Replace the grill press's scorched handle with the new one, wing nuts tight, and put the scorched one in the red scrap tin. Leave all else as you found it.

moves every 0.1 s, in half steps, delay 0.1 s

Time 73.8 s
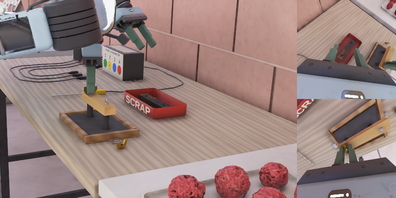C516 R469580554500600500499500400013e469523477 L507556600558571460443500418050e423554666

R498500500502602500500
R500498502502586500500
R500498502502568500500
R500498502502542500500
hold
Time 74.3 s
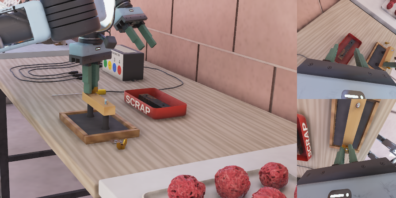C516 R469580554500600500438500421014e469520477 L507556600558571460443500418050e423554666

hold
R498498500502504500536
hold
R500500500500504500500
hold
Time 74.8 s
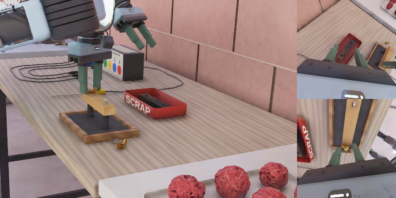C516 R469580554500600500435500424050e468520477 L507556600558571460443500418050e423554666

hold
R500490500
R500478498
R506460489500498500500
R514450474500496500500
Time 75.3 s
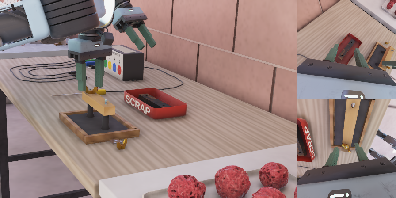C516 R469575553500600500435500424050e468518476 L507556600558571460443500418050e423554666

R527462445500494500500
R541484417500494500500e490496424
R549500404500494500500
R551502403500492500500
R549502402500492502500
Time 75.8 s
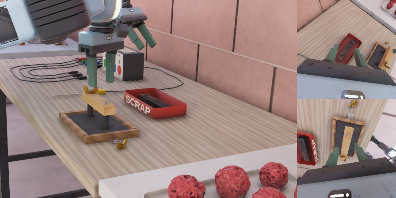C516 R480570533500600501440501420050e465518457 L507556600558571460443500418050e423555666

R549502402498494500500
R546512410498494500500
R540526421498492500500
R529546446500494500500
R515562470500494500500
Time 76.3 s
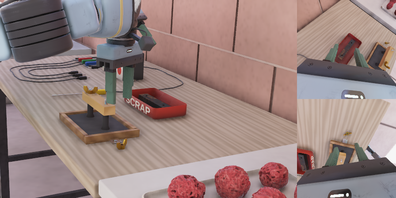C516 R491576511500600501445500416050e460525440 L507556600558571460443500418050e423555666

R506566487e501522492
R503564496498496500500
R500552500500496498500
R500538502
R500520500500498500500
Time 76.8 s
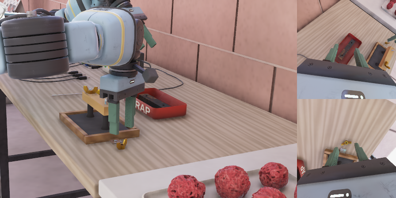C516 R492591509500600500448500414050e461531439 L507556600558571460443500418050e423555666

hold
hold
R500508500500502500500
R502518500
R502526498
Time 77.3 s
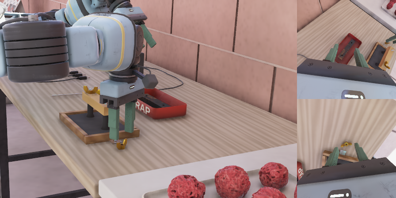C516 R492593509500600500448500414050e461532439 L507556600558571460443500418050e423555666

R502528498
R500526500
R500520500
R500510500
hold
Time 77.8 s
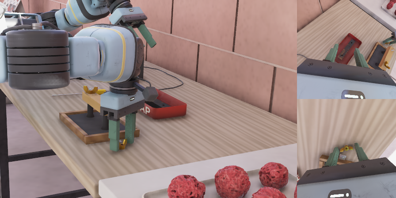C516 R492599509500600500448500415050e462535439 L507556600558571460443500418050e423555666

R500500500
hold
R500500500500500500460
R500500500500500500460
R500500500500500500460
R500500500500500500462
R500498500
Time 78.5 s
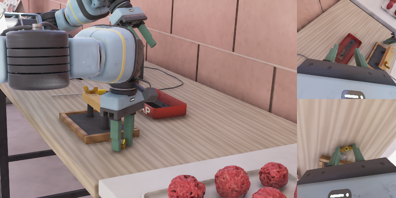C516 R492599509500600500448500415037e462536439 L507556600558571460443500418050e423555666

R500488500
R500474500500496500500
R500464500500474500500
R500458500500450500500
R500450500500432500500
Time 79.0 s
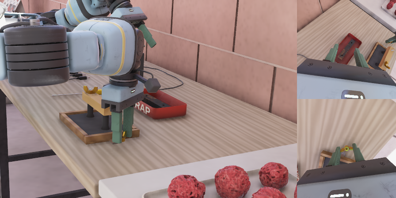C516 R492592509500600500465500406037e461533439 L507556600558571460443500418050e423555666

R500444500500424500500e496474501
R500442500500422500500
R500442502500420500500
R497446504500420500500
R497448506500420500500
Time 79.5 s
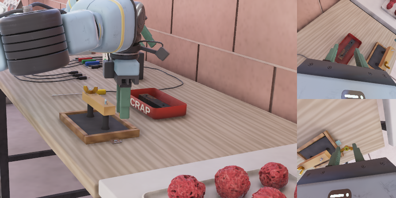C516 R492577510500600500536500407037e460528439 L507556600558571460443500418050e423555666

R494456511498420500500
R491464519498420500500e505482519
R488472526500422500500
R483478534500422500500
R480488539500420500500
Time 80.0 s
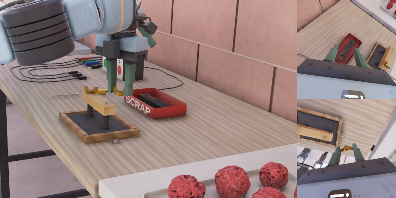C516 R490568514500600500586500449037e461525442 L507556600558571460443500418050e423554666

R477494545500420500500
R476498549500420500500
R476500551500422500500
R477504545500428500500e511500532
R480506537500438500500
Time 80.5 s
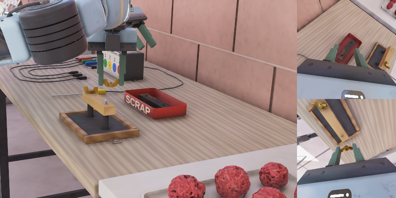C516 R484567527500600500598500520037e466526452 L507556600558571460443500418050e423555666

R488512524500462500500
R494518513502484500500
R497514504
hold
hold
